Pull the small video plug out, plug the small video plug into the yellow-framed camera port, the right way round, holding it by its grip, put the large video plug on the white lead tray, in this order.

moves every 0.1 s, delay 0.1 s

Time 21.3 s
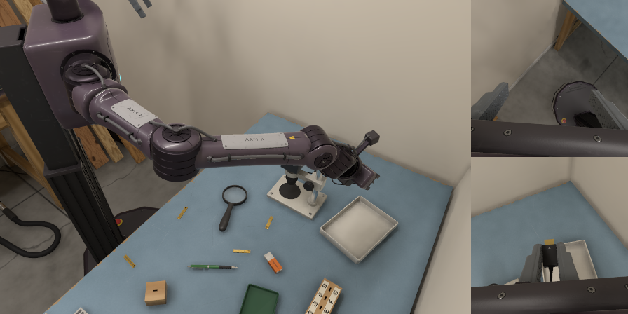C544 R587665397565565540552500415019e468607362 L416612557543590497502496400110e316580561

R494537467500512499500
R495544477500511500500e497511499
R497549487499510500500
R498548495499509500500
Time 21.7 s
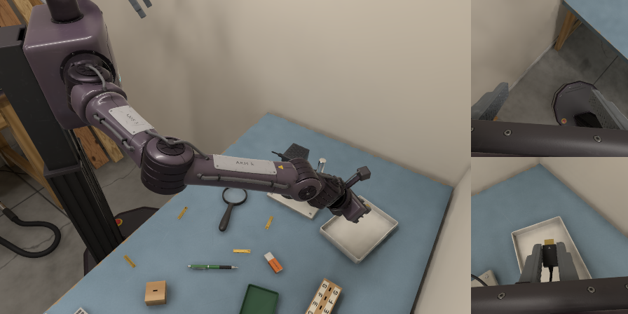C544 R585683384571565528536500407019e464612358 L416612557543590497502496400110e317580561

R498540499500506500500
R498528500500504499500
R498515500500503500500
R498504501500501500500
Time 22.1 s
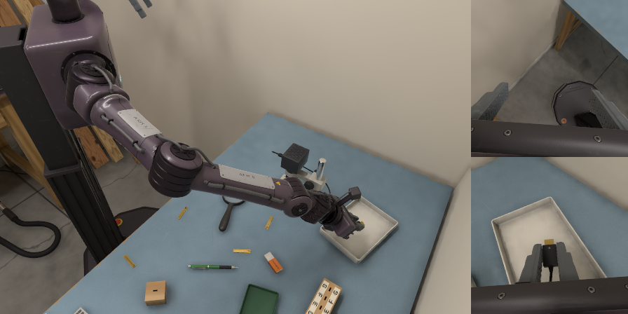C544 R585699384573565521528500404019e466619362 L416612557543590497502496400110e317580561

hold
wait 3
R499498501
R499498502
hold
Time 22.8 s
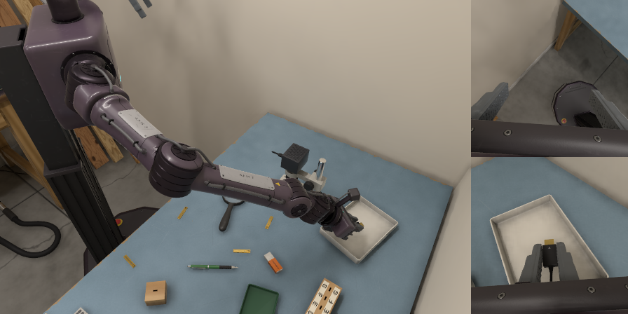C544 R585700384573565521528500404019e467619363 L416612557543590497502496400110e317580561

hold
hold
R499510500
R499520500
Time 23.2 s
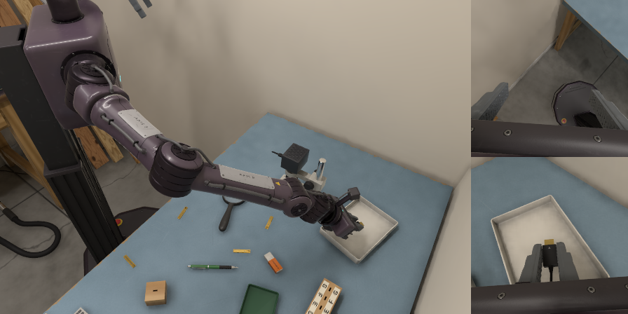C544 R585700384573565521528500404019e467619363 L416612557543590497502496400110e317580561

R499522501
R499518500
R498513500
R498507500
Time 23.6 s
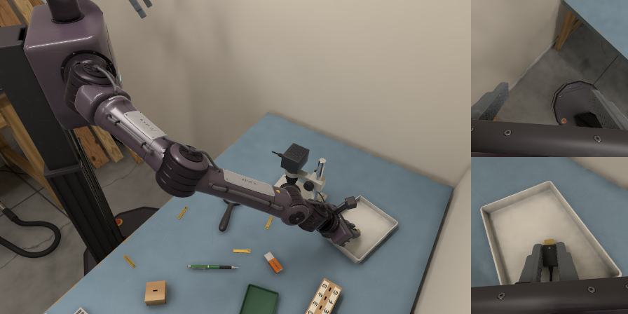C544 R585709384573565521528500404019e468624367 L416612557543590497502496400110e317580561

R499502500
R499500500
hold
hold
hold
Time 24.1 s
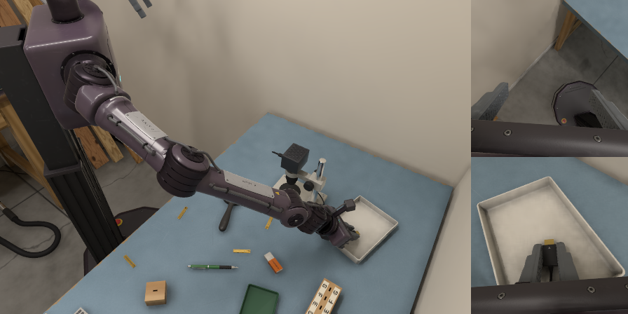C544 R585711384573565521528500404019e469626368 L416612557543590497502496400110e317580561

hold
R499498500500500500517
hold
hold
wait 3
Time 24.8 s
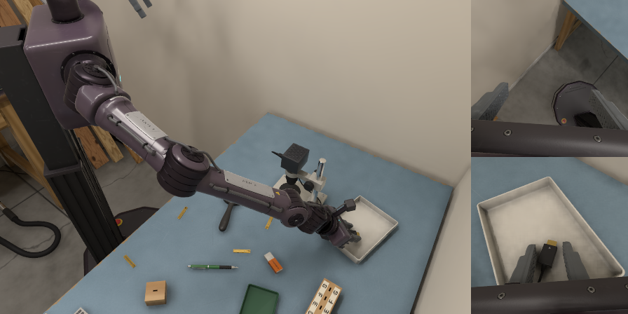C544 R585711384573565521528500404036e469626368 L416612557543590497502496400110e317580561

R498498501
R497490500
R495480498
R492468494
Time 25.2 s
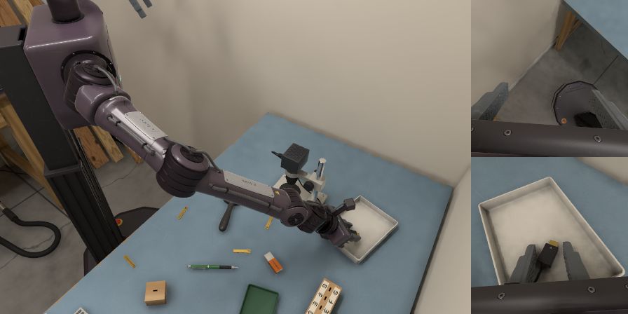C544 R585709384573565521528500404036e468625367 L416612557543590497502496400110e317580561

R488461490
R486457485
R485458481
R487464483
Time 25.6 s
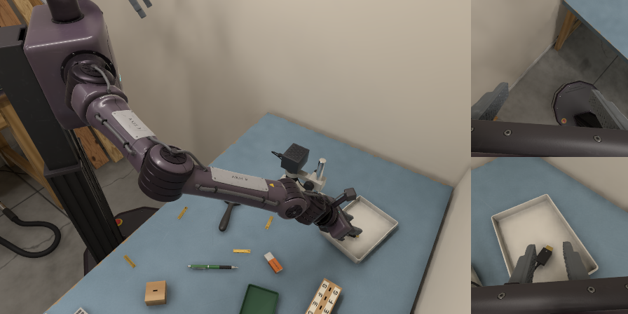C544 R580694380573565521527500404036e461616356 L416612557543590497502496400110e317580561

R490472487
R494484494
R498494498
hold
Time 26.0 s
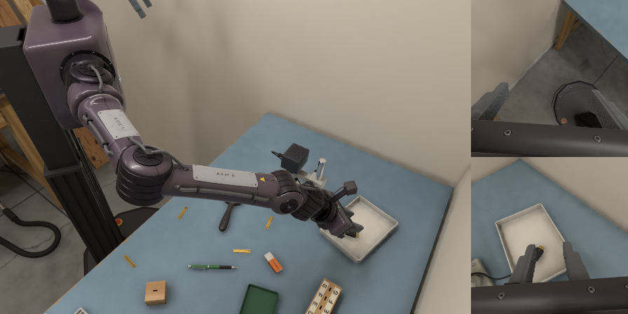C544 R576682374573565521527500404036e455610350 L416612557543590497502496400110e317580561

hold
hold
hold
hold
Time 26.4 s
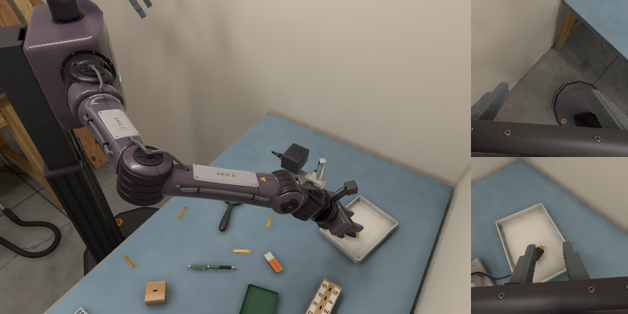C544 R576682374573565521528500404036e455610350 L416612557543590497502496400110e317580561

hold
hold
hold
hold
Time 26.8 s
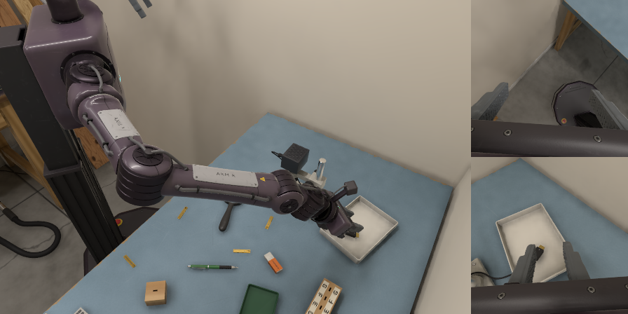C544 R576682374573565521528500404036e455610350 L416612557543590497502496400110e317580561

hold
hold
hold
hold
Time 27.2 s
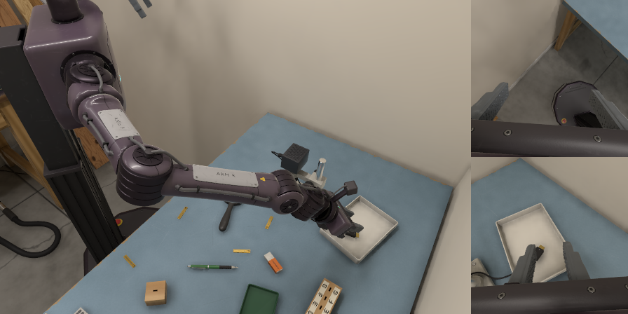C544 R576682374573565521528500404036e455610350 L416612557543590497502496400110e317580561

done
